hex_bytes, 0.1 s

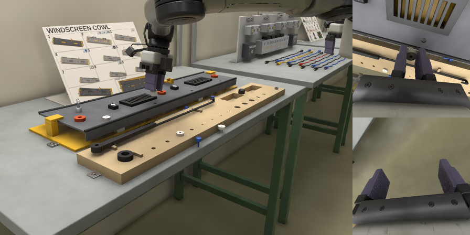R 660 191 1345, 0 100 0, 93 0 38, 94. L -65 260 989, -12 98 -15, 61 20 77, 19. Base. Camera 344, 1 34 94, 100 -2 0

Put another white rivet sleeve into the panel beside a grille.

80080080080080080000081A84880480F8007F9FFF800800800
